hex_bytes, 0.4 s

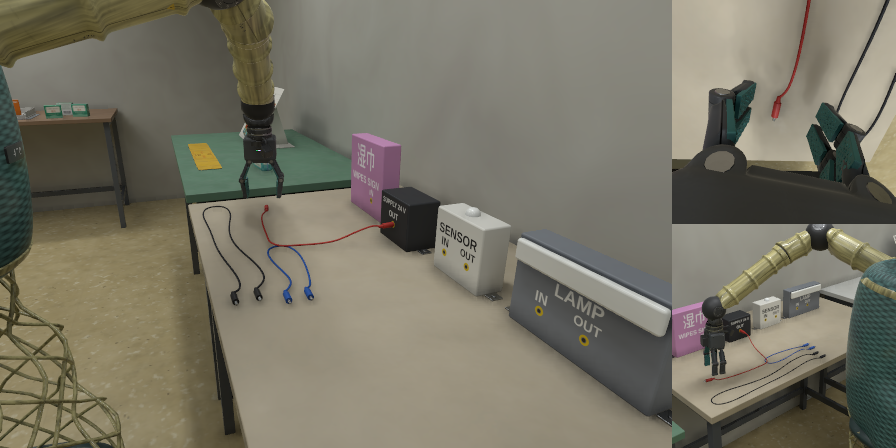R -196 337 1165, -1 100 5, -100 -1 -9, 75. Base. Camera 400, 0 35 94, 100 0 0

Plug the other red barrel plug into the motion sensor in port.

8207AD953807804767A54800800800
